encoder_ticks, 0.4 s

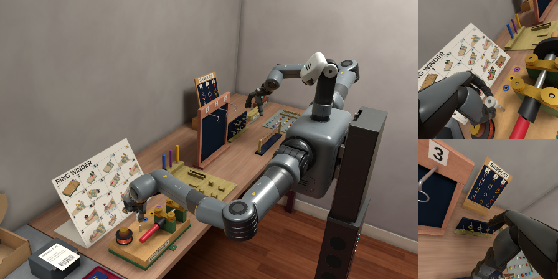R joints 72 117 -85 104 -97 46 -137, 502 -500 216, 1 1 -100, 86 -50 1, 96, tips 17 -11 122, 29 104 124, 6 105 125, -13 40 67. L joints 2 81 -8 106 89 -50 -13, 539 421 120, -1 -3 -100, -88 47 -1, 8, tips 16 -29 123, 25 -64 124, 6 -44 64, -14 -43 57. Torso joints 656. Base. Camera -242 1338 1069, 42 -78 -47, -87 -50 4
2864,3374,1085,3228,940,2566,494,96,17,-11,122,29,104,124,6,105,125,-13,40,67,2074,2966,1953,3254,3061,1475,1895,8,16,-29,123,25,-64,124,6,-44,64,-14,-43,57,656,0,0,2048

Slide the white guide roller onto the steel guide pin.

2864,3373,1085,3227,940,2566,494,96,17,-10,122,29,104,124,6,105,125,-13,40,66,2075,2944,1928,3245,3033,1493,1890,0,20,-43,119,24,-50,119,6,-45,64,-13,-43,57,656,0,0,2048
